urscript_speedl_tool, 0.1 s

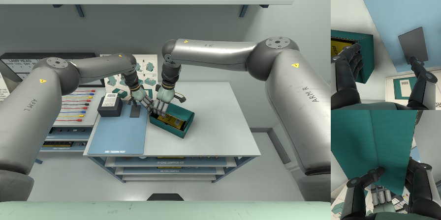R -11 545 423, -16 97 -17, -46 -22 -86, 19, tips 0 -12 138, 23 24 145, 0 25 145, -23 25 145. L -133 633 514, 19 98 -11, -85 22 48, 108, tips 0 64 145, 23 -62 147, 0 -62 147, -23 -62 147. Base. Head 0 52. Camera 1562, 0 79 62, 100 0 0

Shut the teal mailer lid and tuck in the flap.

speedl(in_tool([0.000, -0.003, -0.002, 0.00, 0.00, 0.00]), a=5) # right
rq_move(211) # right
set_thumb([0.000, -0.009, 0.006]) # right
set_index([0.000, 0.000, 0.000]) # right
set_middle([0.000, 0.000, 0.000]) # right
set_ring([0.000, 0.000, 0.000]) # right
speedl(in_tool([0.000, 0.000, 0.000, 0.00, 0.00, 0.00]), a=5) # left
rq_move(67) # left
set_thumb([0.000, 0.000, 0.000]) # left
set_index([0.000, 0.000, 0.000]) # left
set_middle([0.000, 0.000, 0.000]) # left
set_ring([0.000, 0.000, 0.000]) # left
set_base([0.000, 0.000, 0.00])
set_head([0.00, 0.00])
